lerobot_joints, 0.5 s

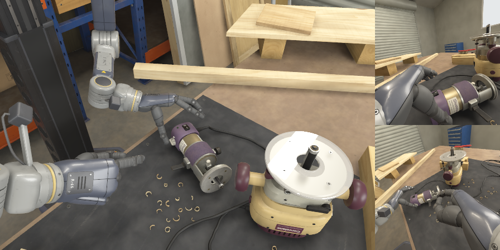R joints 33 51 -29 61 78 -100 -12, 526 -173 206, -49 55 -68, 79 61 -8, 0, tips 33 78 94, 28 110 121, 6 41 64, -9 37 59, -22 38 54. L joints -82 10 42 84 -80 -78 117, 498 84 89, 69 11 -71, -36 -80 -47, 96, tips 14 14 122, 21 -105 124, 4 -106 125, -13 -107 122, -28 -105 102. Torso joints 643. Camera 874 -351 667, -45 55 -70, 76 65 1
{"right_j1.pos": 32.9, "right_j2.pos": 50.7, "right_j3.pos": -28.9, "right_j4.pos": 61.4, "right_j5.pos": 78.4, "right_j6.pos": -100.5, "right_j7.pos": -12.0, "right_grip.pos": 0, "right_thumb_x.pos": 33.1, "right_thumb_y.pos": 77.8, "right_thumb_z.pos": 94.1, "right_index_x.pos": 28.4, "right_index_y.pos": 110.2, "right_index_z.pos": 120.9, "right_middle_x.pos": 5.8, "right_middle_y.pos": 40.6, "right_middle_z.pos": 63.8, "right_ring_x.pos": -9.5, "right_ring_y.pos": 37.3, "right_ring_z.pos": 58.8, "right_little_x.pos": -21.8, "right_little_y.pos": 37.5, "right_little_z.pos": 54.5, "left_j1.pos": -81.7, "left_j2.pos": 10.1, "left_j3.pos": 41.7, "left_j4.pos": 84.3, "left_j5.pos": -79.5, "left_j6.pos": -78.0, "left_j7.pos": 117.3, "left_grip.pos": 100, "left_thumb_x.pos": 14.2, "left_thumb_y.pos": 13.6, "left_thumb_z.pos": 122.3, "left_index_x.pos": 20.9, "left_index_y.pos": -105.3, "left_index_z.pos": 124.4, "left_middle_x.pos": 3.7, "left_middle_y.pos": -106.1, "left_middle_z.pos": 125.4, "left_ring_x.pos": -12.7, "left_ring_y.pos": -107.1, "left_ring_z.pos": 122.0, "left_little_x.pos": -28.0, "left_little_y.pos": -104.7, "left_little_z.pos": 102.0, "t1.pos": 643.4}

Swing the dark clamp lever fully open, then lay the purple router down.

{"right_j1.pos": 32.9, "right_j2.pos": 50.8, "right_j3.pos": -28.9, "right_j4.pos": 61.3, "right_j5.pos": 78.4, "right_j6.pos": -100.4, "right_j7.pos": -12.1, "right_grip.pos": 0, "right_thumb_x.pos": 33.1, "right_thumb_y.pos": 77.7, "right_thumb_z.pos": 94.1, "right_index_x.pos": 28.5, "right_index_y.pos": 110.3, "right_index_z.pos": 120.9, "right_middle_x.pos": 5.9, "right_middle_y.pos": 40.6, "right_middle_z.pos": 63.7, "right_ring_x.pos": -9.5, "right_ring_y.pos": 37.4, "right_ring_z.pos": 58.7, "right_little_x.pos": -21.7, "right_little_y.pos": 37.5, "right_little_z.pos": 54.4, "left_j1.pos": -86.6, "left_j2.pos": 6.0, "left_j3.pos": 36.6, "left_j4.pos": 93.7, "left_j5.pos": -84.3, "left_j6.pos": -87.0, "left_j7.pos": 117.5, "left_grip.pos": 100, "left_thumb_x.pos": 15.2, "left_thumb_y.pos": 12.6, "left_thumb_z.pos": 123.3, "left_index_x.pos": 21.0, "left_index_y.pos": -105.3, "left_index_z.pos": 124.5, "left_middle_x.pos": 4.1, "left_middle_y.pos": -105.8, "left_middle_z.pos": 125.6, "left_ring_x.pos": -12.6, "left_ring_y.pos": -107.2, "left_ring_z.pos": 122.0, "left_little_x.pos": -28.0, "left_little_y.pos": -104.0, "left_little_z.pos": 102.0, "t1.pos": 643.4}
